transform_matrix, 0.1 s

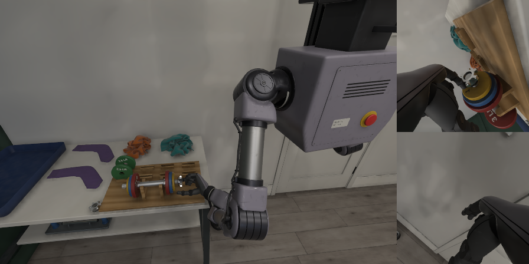R 530 -362 967, 0 0 -100, 100 0 0, 96, tips 15 -12 123, 26 105 124, 5 106 125, -16 106 122, -40 102 103. L 217 445 919, 24 97 0, -97 24 1, 49, tips 15 -2 124, 24 -88 126, 5 -44 74, -11 -40 66, -27 -37 59. Base. Camera -430 485 1590, 84 -17 -51, -22 -98 -2
right matrix: 0.000 1.000 -0.001 0.530 1.000 0.000 0.000 -0.362 0.000 -0.001 -1.000 0.967; gripper: 0.096; thumb: 0.015 -0.012 0.123; index: 0.026 0.105 0.124; middle: 0.005 0.106 0.125; ring: -0.016 0.106 0.122; little: -0.040 0.102 0.103
left matrix: -0.007 -0.971 0.238 0.217 -0.001 0.238 0.971 0.445 -1.000 0.006 -0.003 0.919; gripper: 0.049; thumb: 0.015 -0.002 0.124; index: 0.024 -0.088 0.126; middle: 0.005 -0.044 0.074; ring: -0.011 -0.040 0.066; little: -0.027 -0.037 0.059
base: 0.000 0.000 0.000

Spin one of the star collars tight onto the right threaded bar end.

right matrix: 0.000 1.000 0.000 0.531 1.000 0.000 0.000 -0.362 0.000 0.000 -1.000 0.967
left matrix: 0.000 -0.971 0.239 0.241 0.000 0.239 0.971 0.442 -1.000 0.000 0.000 0.919; gripper: 0.051; thumb: 0.015 -0.001 0.124; index: 0.024 -0.092 0.126; ring: -0.012 -0.040 0.066; little: -0.027 -0.038 0.059
